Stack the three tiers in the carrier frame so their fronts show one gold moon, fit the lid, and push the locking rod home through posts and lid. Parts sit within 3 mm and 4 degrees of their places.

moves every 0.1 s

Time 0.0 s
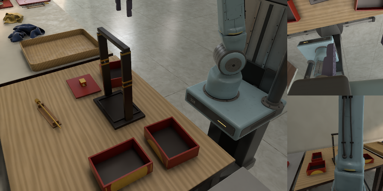C537 R489570470499600500447499585072e570520478

hold
B500502496
B500509486
B500518473
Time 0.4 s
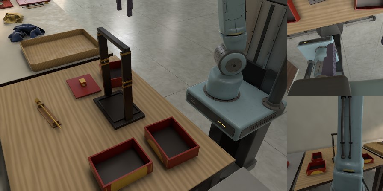C537 R490570471499600500449499586072e571520477

B499527460
B498535448
B497541439
B495546432
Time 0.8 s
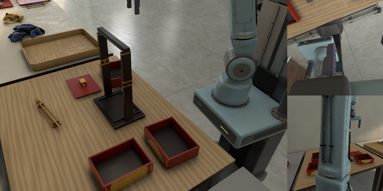C537 R498570477499600500464499593072e578520470

B492548427
B489549425
B487548426
B485544430
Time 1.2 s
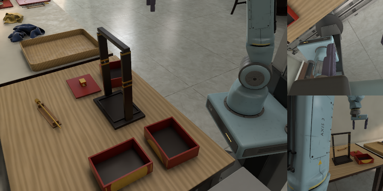C537 R512570484499600501483499599072e590520460

B483539436
B484533445
B486527454
B489519465
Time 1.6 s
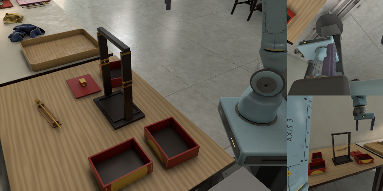C537 R529570489499600501502499600072e600520453

B493511479
hold
hold
hold
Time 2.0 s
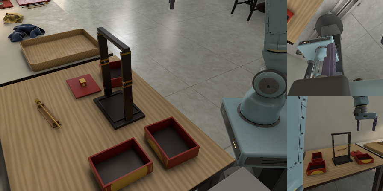C537 R531570491499600501504499600072e602520451

hold
hold
hold
R494510501500499501460
R488521502500498502460
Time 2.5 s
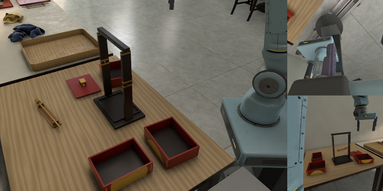C537 R530572491499600501503499600072e602520452

R481533504500496504460
R478540504500495506463
R475544504500494506500
R473546504500493507500
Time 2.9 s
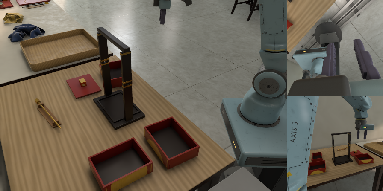C537 R521588492492600500496499600027e595522455

R473546504500493508500
R474546504499493508500
R474546504499493508500
R474546505499493509500
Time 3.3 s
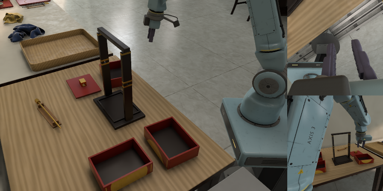C537 R509608494481598498485500599027e586527462

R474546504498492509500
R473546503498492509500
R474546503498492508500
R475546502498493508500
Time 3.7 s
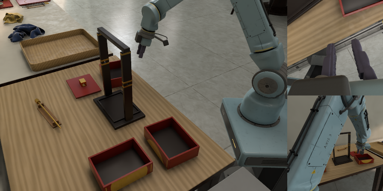C537 R498628495470595492474500596027e575535473

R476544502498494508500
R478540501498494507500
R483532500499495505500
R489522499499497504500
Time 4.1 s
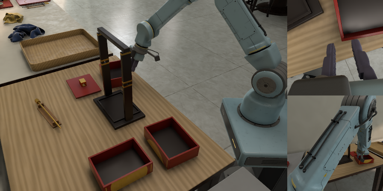C537 R489646496463592487465500594027e567546484

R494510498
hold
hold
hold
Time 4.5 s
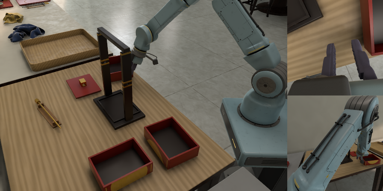C537 R487648496461591486464499593027e566549486

R503495509500499500500
R505492518
R504494525500499500500
R500499526
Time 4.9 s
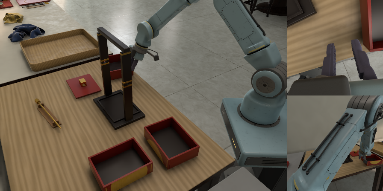C537 R489646502461591485463499593027e568549489

R498505521500499500500
R497509514
R497507505
hold
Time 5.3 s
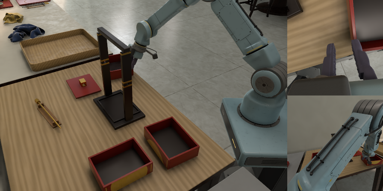C537 R488648509462591485462499592027e567553493

R500500500
hold
R501499502
R503495508
